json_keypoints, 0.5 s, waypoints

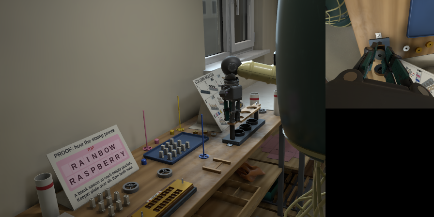R 419 -505 126, 1 0 -100, 81 -59 1, 23. Camera 140 784 558, 42 -87 -27, -91 -41 -8
{"arm": {"points": [417.9, -504.7, 246.5, 401.7, -492.7, 126.3, 436.2, -517.7, 126.7]}}

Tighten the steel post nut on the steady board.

{"arm": {"points": [416.6, -503.7, 246.2, 398.1, -486.1, 125.9, 439.0, -521.0, 126.5]}}
